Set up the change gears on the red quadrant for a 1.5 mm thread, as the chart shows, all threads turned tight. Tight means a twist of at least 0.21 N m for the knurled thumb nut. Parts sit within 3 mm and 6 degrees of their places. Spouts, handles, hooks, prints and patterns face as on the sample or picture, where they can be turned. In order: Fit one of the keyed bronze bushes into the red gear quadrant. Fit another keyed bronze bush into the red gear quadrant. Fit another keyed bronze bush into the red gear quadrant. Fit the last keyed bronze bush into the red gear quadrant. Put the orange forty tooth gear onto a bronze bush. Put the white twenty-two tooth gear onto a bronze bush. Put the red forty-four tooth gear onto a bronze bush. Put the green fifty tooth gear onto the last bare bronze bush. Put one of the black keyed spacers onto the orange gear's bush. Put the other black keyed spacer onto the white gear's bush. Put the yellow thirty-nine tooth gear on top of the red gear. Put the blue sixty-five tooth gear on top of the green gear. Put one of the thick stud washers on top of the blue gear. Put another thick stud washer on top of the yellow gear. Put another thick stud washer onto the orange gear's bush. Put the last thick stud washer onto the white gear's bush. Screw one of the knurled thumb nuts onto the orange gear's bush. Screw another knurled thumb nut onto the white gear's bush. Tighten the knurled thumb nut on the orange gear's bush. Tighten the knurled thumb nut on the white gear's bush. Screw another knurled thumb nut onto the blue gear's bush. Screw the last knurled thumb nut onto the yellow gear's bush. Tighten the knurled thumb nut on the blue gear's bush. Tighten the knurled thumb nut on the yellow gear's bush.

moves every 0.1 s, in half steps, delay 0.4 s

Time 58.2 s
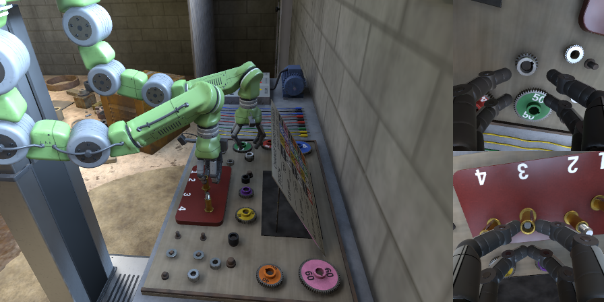C532 R485642438499600500521500598013t518485646i518514646m482504646r482492646e413596416 L516647497499600500400499493041t518529646i518472647m482472647r482528647e440595502

Rt500498500i500502500m500502500r500498500
Rt500497500i500502500m500502500r500498500
R497496499t500494500i500505500m500507500r500493500
R497482499i500505500m500513500r500489500
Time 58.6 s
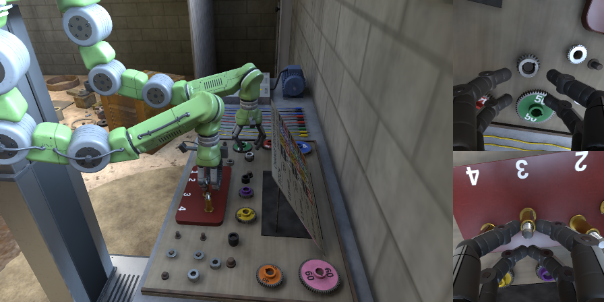C532 R485647438500600500521500598015t518484646i518516646m482505647r482492647e412599416 L516647497500600499400500494041t518529646i518472647m482472647r482528647e440595502

R497466499t500500501i500501500m500510500r500493500
R498454496t500496500i500504500m500512500r500491500
R501452488500504500500t500491500i500509500m500514500r500489500
R512466462500510500500t500485500i500515500m500517500r500484500e513472491 Le503502501
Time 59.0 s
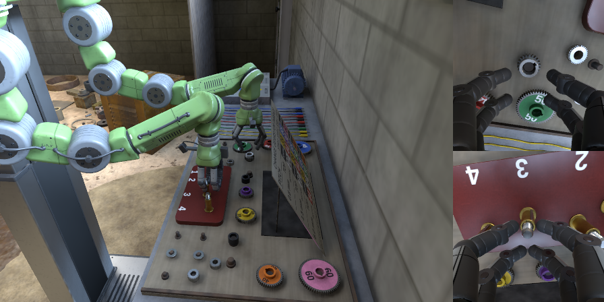C532 R485647438500600500521500598020t518482646i518517647m482507647r482490647e412599416 L517647497500600499400500494041t518529646i518472647m482472647r482528647e440595502

R523482433500516500500t500486500i500515500m500516500r500484500
R532494411500522500500t500492500i500510500r500489500
R536502402500528500500
R537504399500534500500
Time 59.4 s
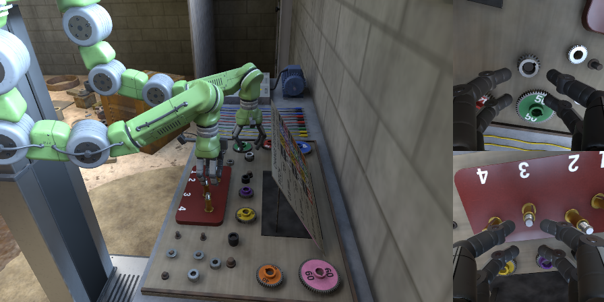C532 R485638437500600500522500598032t518475647i518523647m482522647r482478647e413595416 L517647497500600499400500494041t518529646i518472647m482472647r482528647e440595502

R535506400500536500500
R535506400500538500500
R535504400497540499500
R535506400497540499500
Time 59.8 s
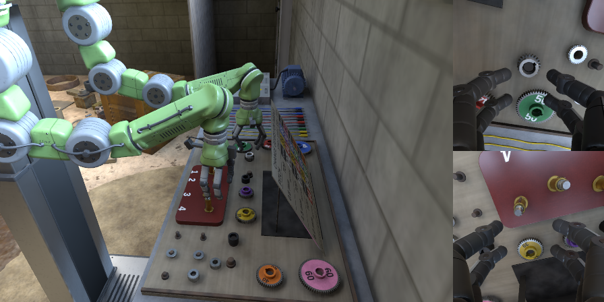C532 R492636420500600500537500593059t518462647i518537647m482537647r482463647e417592411 L517647497500600499400500494041t518529646i518472647m482472647r482528647e440595502

R536508402499538498500
R541510403499536498500
R546514408499534498500
R551524416499530498500
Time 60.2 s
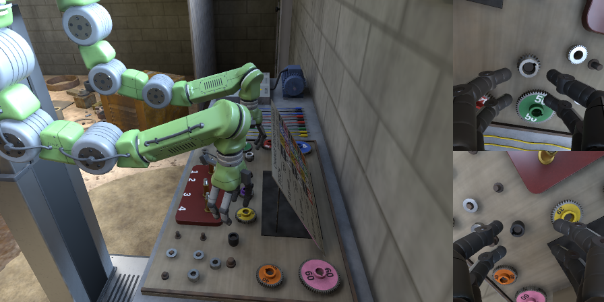C532 R500638398499600501562500579059t518462647i518538647m482538647r482462647e425591403 L517647497500600499400500494041t518529646i518472647m482472647r482528647e440595502

R553530429499526498500
R545530453496518497500
R533524480498510496500
R516512496
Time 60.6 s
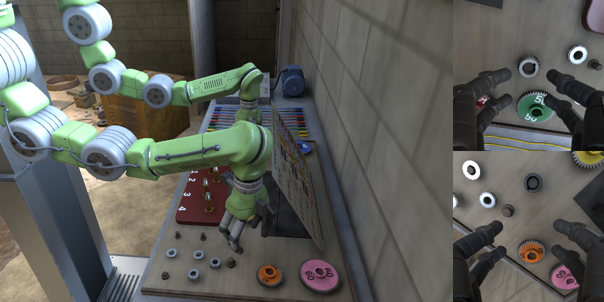C532 R509641377499600501581500559059t518462647i518538647m482538647r482462647e435589394 L517647496500600499400500494041t518529646i518472647m482472647r482528647e440595502

hold
R497498504
hold
hold
